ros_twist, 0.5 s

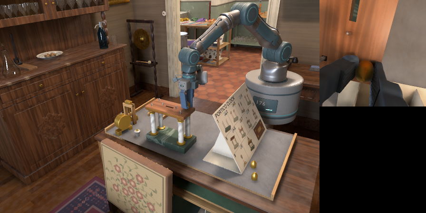R 655 -258 237, 0 -1 -100, -100 7 0, 24. Base. Camera 1617 285 796, -71 -54 -45, -58 81 -6

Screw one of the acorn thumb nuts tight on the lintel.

twist: {linear: {x: 0.015, y: 0.018, z: -0.001}, angular: {x: 0.01, y: 0.00, z: -2.09}}
gripper: {position: 0.013}
cmd_vel: {linear: {x: 0.000, y: 0.000}, angular: {z: 0.000}}
